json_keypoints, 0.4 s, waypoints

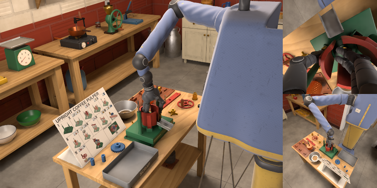R 568 -236 109, -10 -17 -98, 54 82 -20, 34, tips 0 -28 177, 15 28 178, -15 29 178. Base. Camera -177 1094 1057, 47 -75 -47, -86 -50 -6
{"arm": {"points": [580.9, -216.3, 226.3, 553.8, -258.4, 113.9, 583.0, -213.9, 103.3], "thumb": [0.0, -28.3, 177.4], "index": [15.2, 28.3, 177.8], "middle": [-15.2, 28.6, 178.1]}, "base": [0.0, 0.0, 0.000]}

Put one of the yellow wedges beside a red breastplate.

{"arm": {"points": [573.0, -221.8, 245.9, 548.8, -259.7, 132.0, 575.1, -219.3, 123.5], "thumb": [0.0, -24.0, 176.4], "index": [15.2, 28.4, 177.7], "middle": [-15.2, 28.7, 178.1]}, "base": [0.0, -0.1, 0.000]}
